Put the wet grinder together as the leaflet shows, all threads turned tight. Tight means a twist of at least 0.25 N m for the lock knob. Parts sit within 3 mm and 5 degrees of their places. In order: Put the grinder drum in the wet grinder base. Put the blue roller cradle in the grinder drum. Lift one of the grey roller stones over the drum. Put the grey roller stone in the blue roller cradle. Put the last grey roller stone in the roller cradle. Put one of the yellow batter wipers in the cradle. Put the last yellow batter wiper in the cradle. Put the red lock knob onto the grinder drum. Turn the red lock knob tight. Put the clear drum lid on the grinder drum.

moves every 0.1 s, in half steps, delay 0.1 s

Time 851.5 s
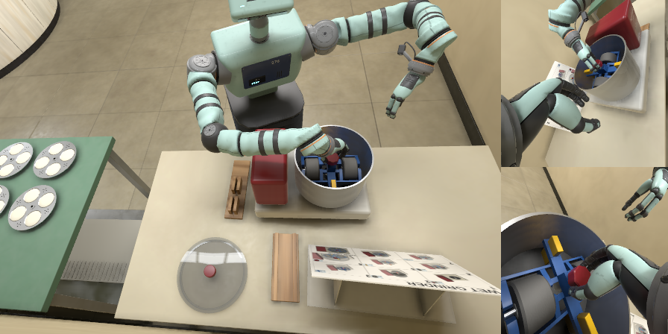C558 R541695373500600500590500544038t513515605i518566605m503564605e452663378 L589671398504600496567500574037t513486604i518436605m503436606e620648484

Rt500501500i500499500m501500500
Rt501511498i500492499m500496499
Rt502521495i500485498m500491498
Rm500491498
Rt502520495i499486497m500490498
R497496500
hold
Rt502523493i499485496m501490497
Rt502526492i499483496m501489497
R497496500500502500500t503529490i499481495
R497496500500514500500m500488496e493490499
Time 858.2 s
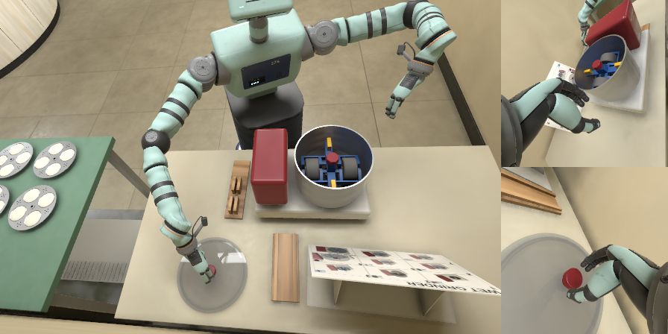C558 R435734297500600501544501410045t513510604i518568605m504568606e400673384 L589671398504600496567500574037t513486604i518436605m503436606e620648484

R500524503i500495500m500494500
R499512504t500504500i500501500m499500500
R500502503t500504500i500502500
R500498503t500504500i500502500
Rt500504500
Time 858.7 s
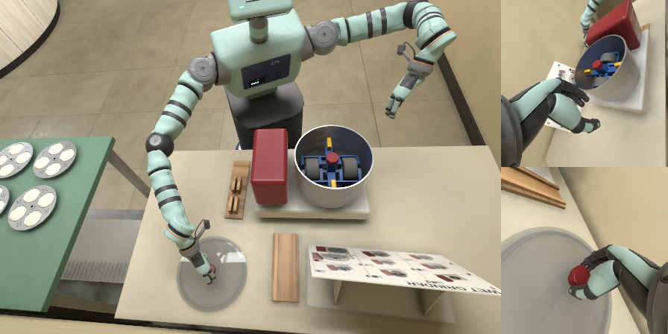C558 R435738297500600500544500410038t513516605i518567605m503566606e401675384 L589671398504600496567500574037t513486604i518436605m503436606e620648484

Rt500506499i500495499m501496499
Rt501515496i500488498m501493498
Rt502525492i499482496m501490497
Rt502527491i499482496m500490497
Rt502528490i499481495m500489497
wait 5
R502496504
hold
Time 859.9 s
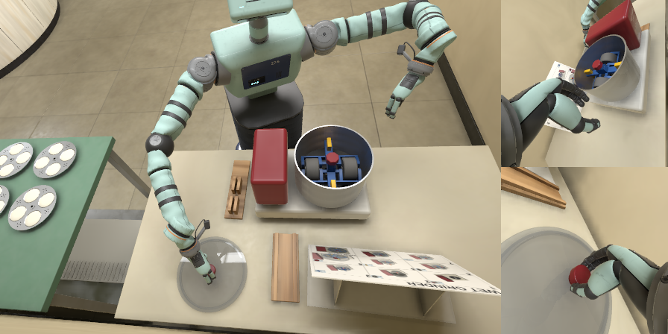C558 R435738297500600500544500410032t513519604i518564605m503563605e401675384 L589671398504600496567500574037t513486604i518436605m503436606e620648484

R502494504
hold
hold
R500460503499496499500
R500422503499490499500
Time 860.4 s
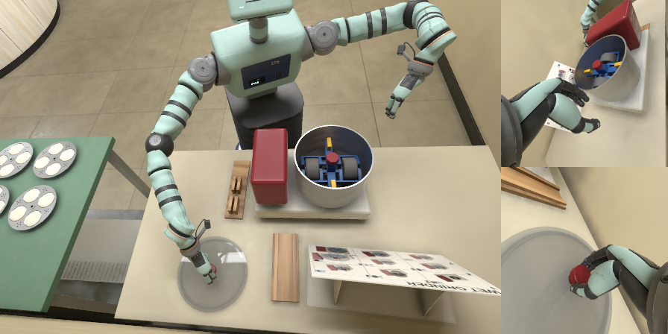C558 R435737297500600500544500410032t513519604i518564605m503564605e400674385 L589671398504600496567500574037t513486604i518436605m503436606e620648484

R499398504500486500500
R499388504500482500500e501454496
R502386504500480500500e508454494
R503384505500480500500e512458492
R509388511500478500500e515460489
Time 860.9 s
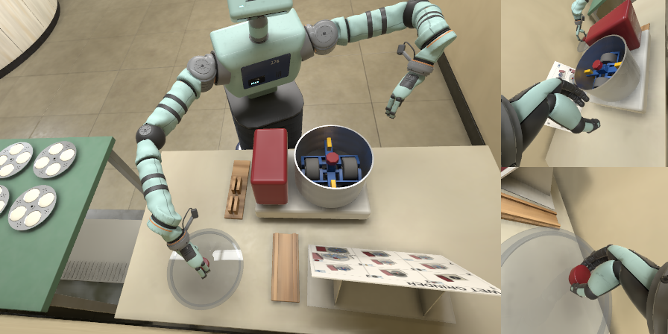C558 R436706297500600500559500419032t512519604i518564605m503564605e398661385 L589671398504600496567500575037t513486604i518436605m503436606e620648484

R518390516500476500500
R534394528500476500500
R549404538500476500500
R564420549501474499500
R573436557503474500500
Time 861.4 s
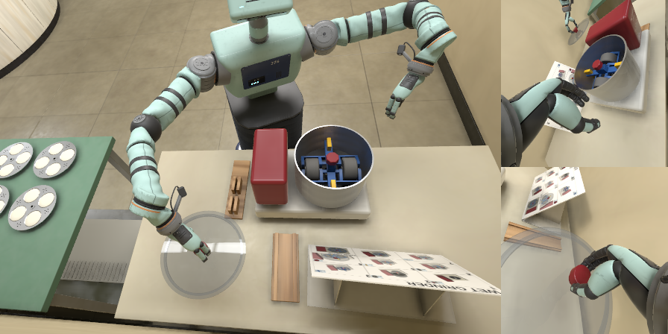C558 R447681305500600499576499435032t512519604i518564605m503564605e400651385 L589671398504600496567500574037t513486604i518436605m503436606e620648484

R580450561500478500500
R586462563500480500500e511480499
R587472567501478499500
R587476567501478499500
R587480567501480499500
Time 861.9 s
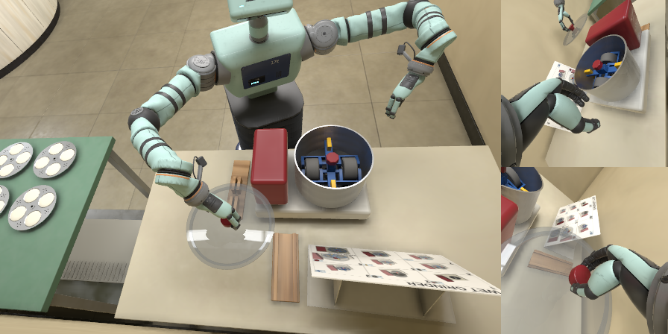C558 R467672320500600499587500451032t512519604i518564605m503564605e402647384 L589671398504600496567500574037t513486604i518436605m503436606e620648484

R590482567501480499500
R589488566500478500500
R587490567500478500500t504527490i499481495
R587492567501480499500e549492484
R587494567501480499500e553490486
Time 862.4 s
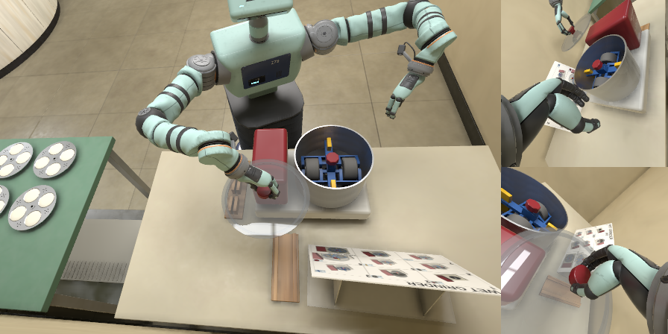C558 R495670340500600499596500470032t513519604i518564605m503563605e411645381 L589671398504600496567500574037t513486604i518436605m503436606e620648484

R587498567501480499500
R586500566500480500500
R586500566500480500500
R586500566500480497500
R584500565500480497500
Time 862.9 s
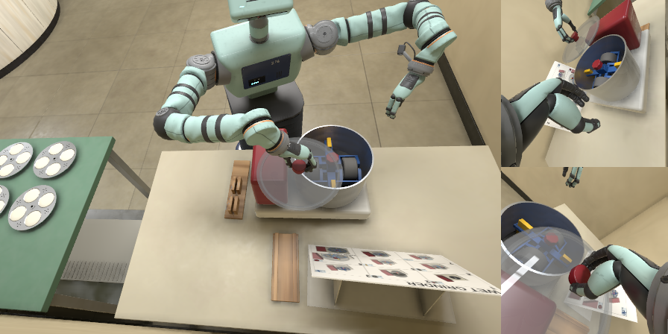C558 R517671356499600500599501488032t514519604i517564605m503563605e428644378 L589671398504600496567500574037t513486604i518436605m503436606e620648484

R584500565501480499500
R584506565500480500500
R577512561499480499500
R549524538500484497500
R519536517500488497500t501527490
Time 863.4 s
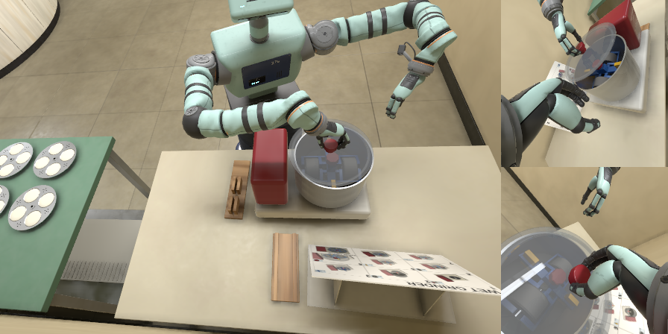C558 R540674372499600500600501507032t514519604i517564605m503563605e447646379 L589671398504600496567500574037t513486604i518436605m503436606e620648484

R502524507
R496504502
R496496502500500500500
hold
hold
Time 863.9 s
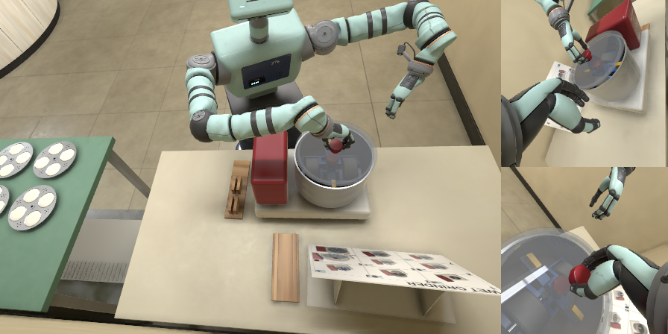C558 R542679374500600500599500511032t513519604i517564605m503563605e448649378 L589671398504600496567500574037t513486604i518436605m503436606e620648484

R494500500
R491506498
R493512499
R496514502
R497512503
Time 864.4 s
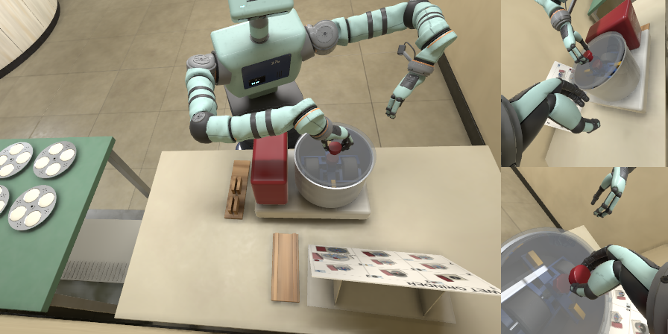C558 R541681373500600500599500511032t513519604i517564605m503563605e447651378 L589671398504600496567500574037t513486604i518436605m503436606e620648484

R497508503
R496502502
R496498502
hold
hold
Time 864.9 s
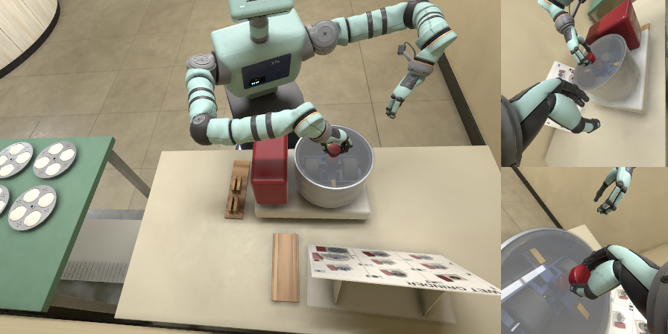C558 R541684373500600500599500510032t513519604i518564605m503563605e447652378 L589671398504600496567500574037t513486604i518436605m503436606e620648484

hold
Rt501521494i500485497m501492498
R499494501t500507499i500495500m500497500
Rt500499500i500501500m500501500
R496488502t500499500m500501500
R495460503t500499500i500502500m500502500e502474504
R490432505499502499500t500498500i500502500m500502500
R466424508499512499500t500493500i500506500m500505500
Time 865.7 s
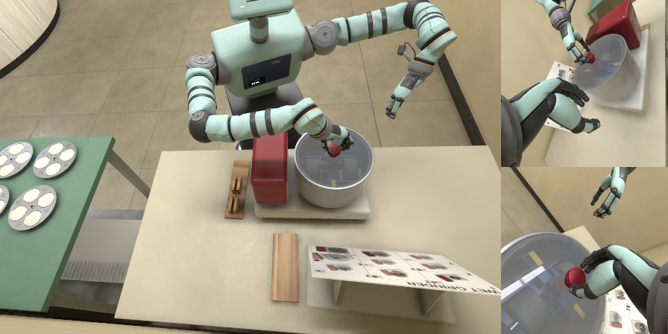C558 R541676373500600499600500510037t513517604i518566605m503566605e446646379 L589671398504600496567500574037t513486604i518436605m503436606e620648484

R441428512500522500500t500490500i500508500m500508500
R420446515501528501500i500505500m500505500
R409466515500532500500i500501500
R406474518500534500500
R409478518501534501500
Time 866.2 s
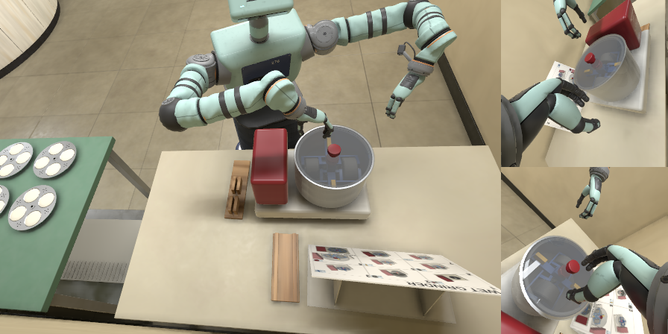C558 R520663377501600498598499483052t513507604i518572605m503572605e424635381 L589671398504600496567500574037t513486604i518436605m503436606e620648484

R427482516501528501500
R447486512501520501500
R471492506501510501500
hold
hold
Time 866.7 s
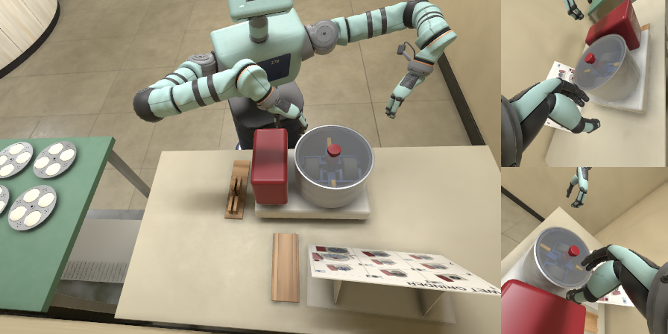C558 R508660379500600499595499467053t513507604i518572605m503572605e413631385 L589671398504600496567500575037t513486604i518436605m503436606e620648483

hold
hold
hold
R496498502
R496498502
R496498502
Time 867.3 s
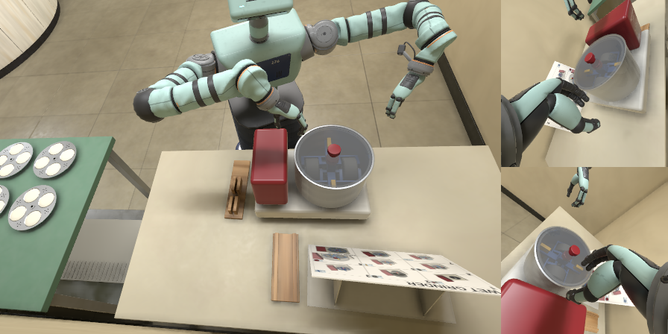C558 R508661379500600499595500468053t513507604i518572605m503572605e413631385 L589671398504600496567500574037t513486604i518436605m503436606e620648483

hold
hold
hold
hold
hold
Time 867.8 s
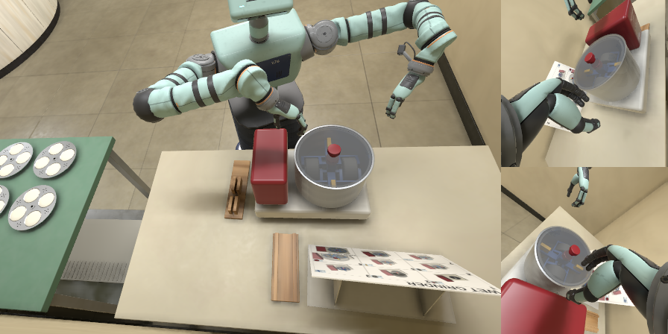C558 R508661379500600499595500468053t513507604i518572605m503572605e413631385 L589671398504600496567500574037t513486604i518436605m503436606e620648483

hold
hold
hold
hold
hold
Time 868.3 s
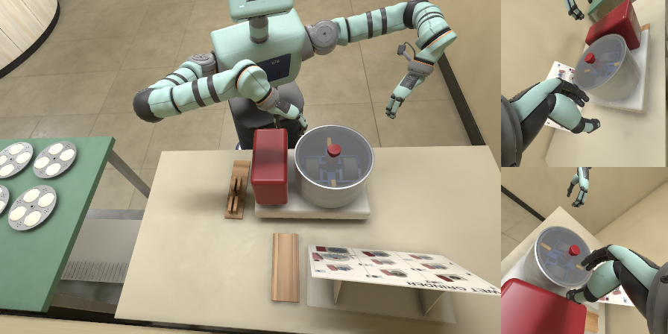C558 R508661379500600499595500468053t513507604i518572605m503572605e413631385 L589671398504600496567500574037t513486604i518436605m503436606e620648483

done
